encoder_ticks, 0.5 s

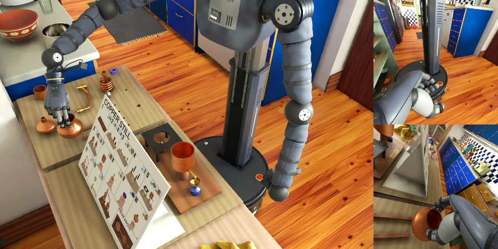R joints 63 43 -72 59 100 -50 -47, 657 -285 928, 1 0 -100, 64 76 0, 47, tips 16 15 124, 25 78 125, 6 77 125, -9 40 59, -21 40 53. L joints 9 26 -38 26 70 -81 -120, 113 367 584, -58 21 -79, 33 94 1, 37, tips 15 -21 124, 21 -72 126, 4 -73 125, -13 -73 121, -28 -75 109. Torso joints 797. Base. Camera 1017 637 1758, -53 -48 -70, -67 74 0
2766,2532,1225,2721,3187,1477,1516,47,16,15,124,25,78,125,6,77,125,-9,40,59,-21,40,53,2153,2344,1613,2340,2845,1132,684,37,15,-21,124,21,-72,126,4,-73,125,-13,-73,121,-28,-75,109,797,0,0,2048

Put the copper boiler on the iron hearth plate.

2753,2654,1231,2955,3247,1384,1405,33,18,44,117,23,63,123,6,63,121,-10,42,56,-21,41,51,2156,2341,1613,2333,2845,1134,680,37,15,-20,124,21,-73,125,4,-73,125,-13,-73,121,-28,-75,109,798,0,0,2048
